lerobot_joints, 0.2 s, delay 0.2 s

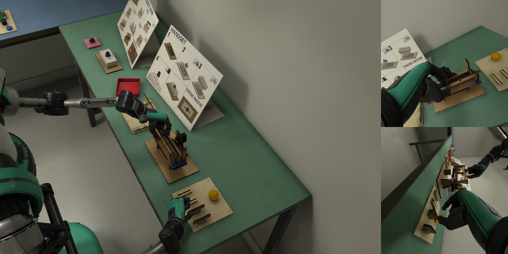R joints 8 50 -8 93 103 -47 -116, 535 -297 64, 74 10 -66, 1 99 16, 7, tips 15 31 124, 15 63 125, 7 43 74, -10 40 66, -21 39 60. L joints 53 15 -47 92 25 -82 55, 572 -14 158, 2 -25 -97, -100 -3 -2, 14, tips 15 -32 124, 24 -62 126, 6 -61 126, -10 -40 63, -22 -40 56. Torso joints 326. Base. Camera 183 -857 1266, 35 56 -75, 87 -49 4
{"right_j1.pos": 8.0, "right_j2.pos": 50.3, "right_j3.pos": -8.3, "right_j4.pos": 93.4, "right_j5.pos": 103.0, "right_j6.pos": -47.1, "right_j7.pos": -116.4, "right_grip.pos": 8, "right_thumb_x.pos": 15.1, "right_thumb_y.pos": 30.8, "right_thumb_z.pos": 124.2, "right_index_x.pos": 15.4, "right_index_y.pos": 63.4, "right_index_z.pos": 125.4, "right_middle_x.pos": 6.6, "right_middle_y.pos": 43.1, "right_middle_z.pos": 73.7, "right_ring_x.pos": -9.9, "right_ring_y.pos": 40.1, "right_ring_z.pos": 65.8, "right_little_x.pos": -21.0, "right_little_y.pos": 38.8, "right_little_z.pos": 59.6, "left_j1.pos": 53.1, "left_j2.pos": 14.7, "left_j3.pos": -47.1, "left_j4.pos": 92.0, "left_j5.pos": 25.3, "left_j6.pos": -81.8, "left_j7.pos": 55.4, "left_grip.pos": 15, "left_thumb_x.pos": 14.9, "left_thumb_y.pos": -32.4, "left_thumb_z.pos": 124.2, "left_index_x.pos": 23.8, "left_index_y.pos": -61.5, "left_index_z.pos": 125.8, "left_middle_x.pos": 6.0, "left_middle_y.pos": -61.4, "left_middle_z.pos": 125.8, "left_ring_x.pos": -9.8, "left_ring_y.pos": -40.3, "left_ring_z.pos": 62.9, "left_little_x.pos": -22.0, "left_little_y.pos": -39.9, "left_little_z.pos": 55.6, "t1.pos": 325.8, "forward.pos": 0.0, "left.pos": 0.0, "turn_left.pos": 0.0}

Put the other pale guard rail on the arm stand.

{"right_j1.pos": 8.0, "right_j2.pos": 50.3, "right_j3.pos": -8.3, "right_j4.pos": 93.4, "right_j5.pos": 103.0, "right_j6.pos": -47.1, "right_j7.pos": -116.4, "right_grip.pos": 8, "right_thumb_x.pos": 15.1, "right_thumb_y.pos": 30.6, "right_thumb_z.pos": 124.2, "right_index_x.pos": 15.2, "right_index_y.pos": 63.2, "right_index_z.pos": 125.3, "right_middle_x.pos": 6.2, "right_middle_y.pos": 43.3, "right_middle_z.pos": 73.4, "right_ring_x.pos": -9.9, "right_ring_y.pos": 40.2, "right_ring_z.pos": 65.8, "right_little_x.pos": -20.7, "right_little_y.pos": 38.7, "right_little_z.pos": 59.6, "left_j1.pos": 54.7, "left_j2.pos": 15.4, "left_j3.pos": -45.5, "left_j4.pos": 93.3, "left_j5.pos": 27.1, "left_j6.pos": -84.3, "left_j7.pos": 54.4, "left_grip.pos": 15, "left_thumb_x.pos": 14.6, "left_thumb_y.pos": -32.4, "left_thumb_z.pos": 124.3, "left_index_x.pos": 23.7, "left_index_y.pos": -61.6, "left_index_z.pos": 125.8, "left_middle_x.pos": 6.0, "left_middle_y.pos": -61.5, "left_middle_z.pos": 125.8, "left_ring_x.pos": -9.8, "left_ring_y.pos": -40.6, "left_ring_z.pos": 65.6, "left_little_x.pos": -21.0, "left_little_y.pos": -39.7, "left_little_z.pos": 57.9, "t1.pos": 325.8, "forward.pos": 0.0, "left.pos": -0.1, "turn_left.pos": 0.0}
